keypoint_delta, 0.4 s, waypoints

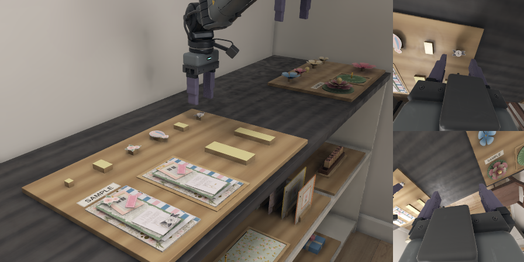R 288 158 1221, 0 100 0, 83 0 55, 94. L 14 343 1008, 0 100 0, 62 0 79, 56. Base. Camera 1224, 0 40 91, 100 -1 0

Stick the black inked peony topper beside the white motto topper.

R500500500500500499500501499 L501542502499501499501500498 B500500500
